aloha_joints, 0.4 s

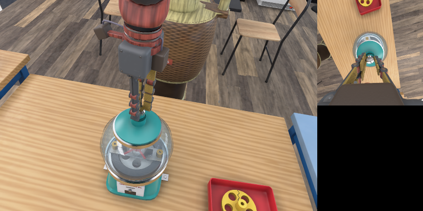R joints -3 27 23 70 0 58 -81, 717 35 1041, 1 0 -100, 99 -11 1, 28. Torso joints 262. Base. Camera 1051 134 1422, -68 -11 -73, -26 96 9
[-0.049, 0.478, 0.406, 1.229, 0.000, 1.016, -1.416, 0.21, 0.262, 0.000, 0.000, 0.000]

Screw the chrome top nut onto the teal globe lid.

[-0.046, 0.475, 0.408, 1.233, 0.006, 1.012, -0.461, 0.14, 0.262, 0.000, 0.000, 0.000]
